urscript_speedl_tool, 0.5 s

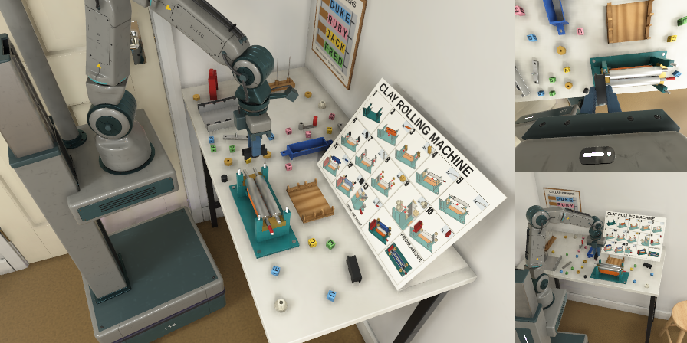R -8 637 703, 0 100 0, 31 0 -95, 18. Camera 796, 0 72 70, 100 0 0

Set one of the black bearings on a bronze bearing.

speedl(in_tool([-0.017, 0.017, 0.057, 0.00, 0.00, 0.00]), a=5)
rq_move(255)
